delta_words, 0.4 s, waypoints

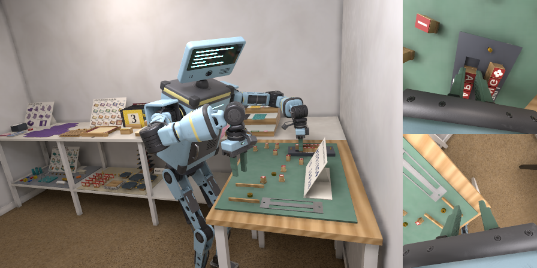R 87 419 900, 0 100 0, -75 1 -67, 36. L 493 585 1465, 2 100 -2, 29 1 96, 19. Base. Camera 633, -3 29 96, 99 11 0

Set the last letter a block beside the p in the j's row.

R right 0 L down 2 away 1 tipaway 1 open 12 B500500500
